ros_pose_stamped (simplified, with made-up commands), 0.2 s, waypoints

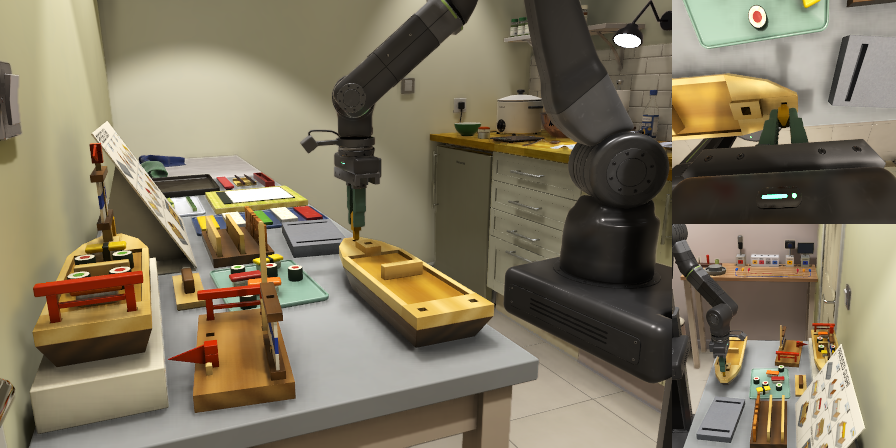R 335 337 97, 0 0 -100, 99 -10 0, 14. Base. Camera -535 784 337, 88 -41 -25, -43 -90 -3
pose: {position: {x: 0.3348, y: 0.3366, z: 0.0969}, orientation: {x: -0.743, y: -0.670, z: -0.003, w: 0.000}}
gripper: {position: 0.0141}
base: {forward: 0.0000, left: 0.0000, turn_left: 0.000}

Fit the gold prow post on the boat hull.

pose: {position: {x: 0.3344, y: 0.3375, z: 0.0730}, orientation: {x: -0.743, y: -0.670, z: -0.003, w: 0.000}}
gripper: {position: 0.0000}
